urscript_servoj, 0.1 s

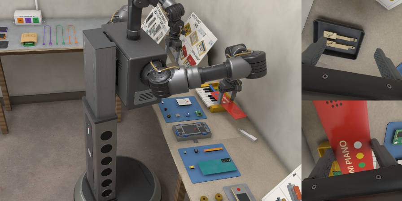R joints 108 25 -114 104 -71 13 79, 518 -193 94, -1 0 -100, -100 3 1, 73. L joints 119 38 -118 126 -69 13 1, 437 264 130, 0 0 -100, 10 -99 0, 94. Torso joints 683. Base. Camera -508 -1200 1071, 40 70 -60, 90 -44 8
servoj([1.8894, 0.4370, -1.9829, 1.8151, -1.2366, 0.2208, 1.3851]) # right
rq_move(86) # right
servoj([2.0818, 0.6703, -2.0638, 2.2025, -1.2097, 0.2264, 0.0088]) # left
rq_move(36) # left
set_torso([0.683])
set_base([0.000, 0.000, 0.0000])

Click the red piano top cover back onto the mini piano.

servoj([1.8714, 0.2862, -1.9563, 1.6380, -1.2558, 0.2662, 1.4135]) # right
rq_move(109) # right
servoj([2.0816, 0.6718, -2.0640, 2.2027, -1.2093, 0.2262, 0.0077]) # left
